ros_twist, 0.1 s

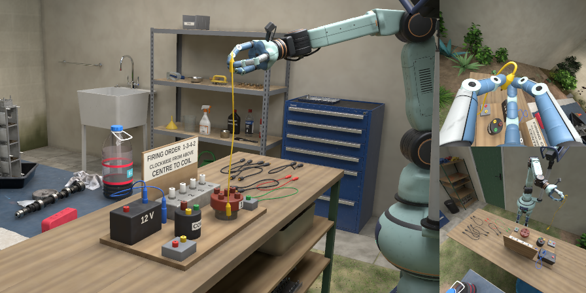R 498 360 1404, 48 84 -24, 86 -50 -2, 6, tips 0 -21 146, 5 2 146, -6 2 146. Base. Camera -34 1585 1491, 41 -88 -24, -90 -42 3

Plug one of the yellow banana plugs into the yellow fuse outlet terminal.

twist: {linear: {x: 0.000, y: 0.000, z: 0.000}, angular: {x: 0.00, y: 0.00, z: 0.00}}
gripper: {position: 0.011}
thumb: {thumb_x: 0.000, thumb_y: 0.000, thumb_z: 0.000}
index: {index_x: 0.000, index_y: 0.000, index_z: 0.000}
middle: {middle_x: 0.000, middle_y: 0.000, middle_z: 0.000}
cmd_vel: {linear: {x: 0.035, y: 0.158}, angular: {z: -0.05}}
